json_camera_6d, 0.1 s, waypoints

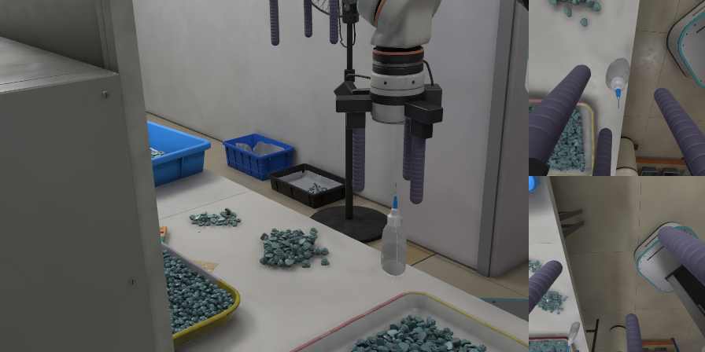R 83 -281 1218, 5 93 35, 15 -36 92, 116. L 178 10 831, 5 93 36, 58 -32 75, 80. Camera 446, -5 -93 -35
{"right": {"position": [0.083, -0.281, 1.218], "rotation": [-0.988, -0.007, 0.154, 0.146, -0.358, 0.922], "gripper": 0.116}, "left": {"position": [0.178, 0.010, 0.831], "rotation": [-0.812, -0.171, 0.559, 0.582, -0.318, 0.748], "gripper": 0.080}}

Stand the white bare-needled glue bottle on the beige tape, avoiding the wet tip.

{"right": {"position": [0.083, -0.281, 1.218], "rotation": [-0.988, -0.008, 0.154, 0.146, -0.357, 0.923], "gripper": 0.116}, "left": {"position": [0.181, 0.069, 0.855], "rotation": [-0.808, -0.175, 0.563, 0.587, -0.315, 0.746], "gripper": 0.080}}
